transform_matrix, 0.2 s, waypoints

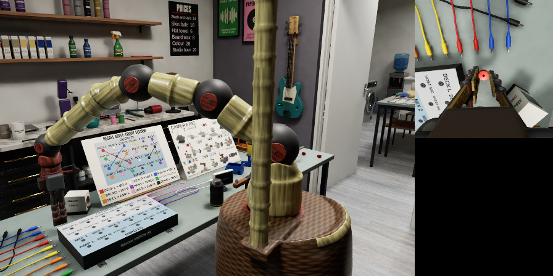R 722 342 53, 0 1 -100, 98 -18 0, 23. Base. Camera -335 765 629, 61 -74 -27, -77 -63 -1
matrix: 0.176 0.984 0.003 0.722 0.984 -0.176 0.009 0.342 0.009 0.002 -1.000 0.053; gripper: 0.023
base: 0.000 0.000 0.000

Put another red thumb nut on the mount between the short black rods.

matrix: 0.185 0.983 0.001 0.711 0.983 -0.185 0.007 0.309 0.007 0.000 -1.000 0.080; gripper: 0.012
